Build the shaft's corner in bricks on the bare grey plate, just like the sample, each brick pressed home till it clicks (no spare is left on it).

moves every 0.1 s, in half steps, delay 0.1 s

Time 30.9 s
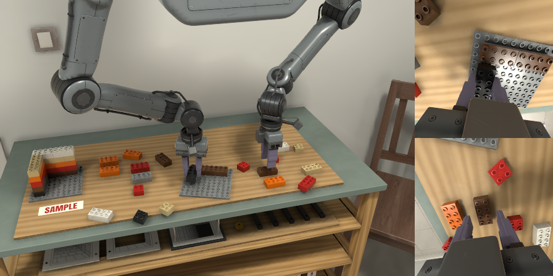C530 R551683522500600500478500598047e603566558 L487687511500600500599500488030e421591466

L498514503e499500513
L497506501
L501504498
L504502498
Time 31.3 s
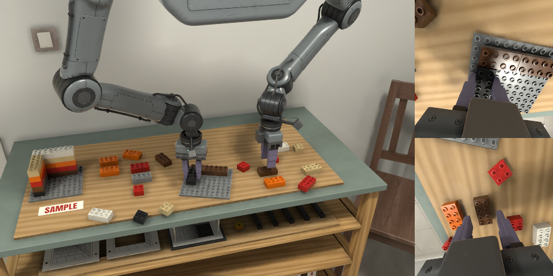C530 R551683522500600500478500598047e603566558 L487689511500600500599500488030e421591469

L501500498
L496500500
L498502499
L503504499
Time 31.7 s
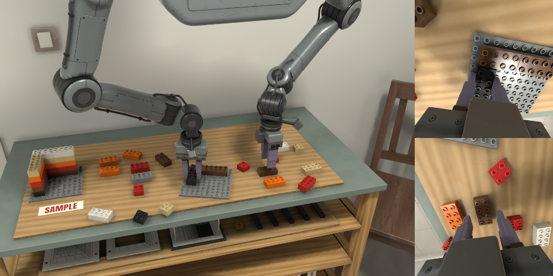C530 R551683522500600500478500598047e603566558 L487690511500600500599500488030e421591469

L499514497
L496526495
L494526494
hold
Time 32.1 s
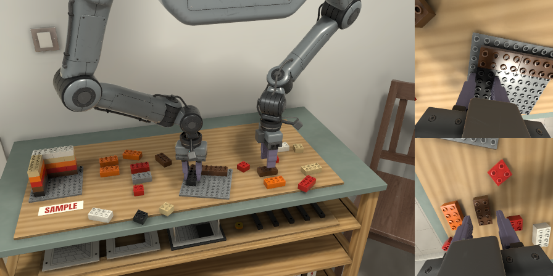C530 R550683522500600500478500598047e603566558 L487691511500600500599500488031e422591469

hold
L498512496499500502510
L501504498499500502516
L501502498
hold
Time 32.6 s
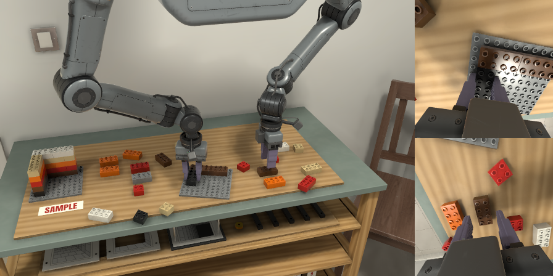C530 R550683522500600500478500598047e603566558 L487691511500600500599500488030e422592469

hold
hold
hold
L502496501
